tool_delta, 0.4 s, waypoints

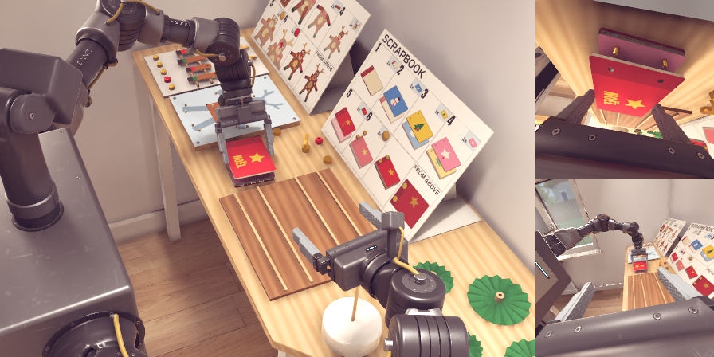R 108 758 721, -44 19 88, 89 -3 45, 110. L -37 1031 1202, 18 81 -56, 95 0 30, 99. Camera 1078, 1 68 74, 100 -1 0

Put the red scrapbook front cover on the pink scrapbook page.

R500500500500500500500 L505500499500500500498
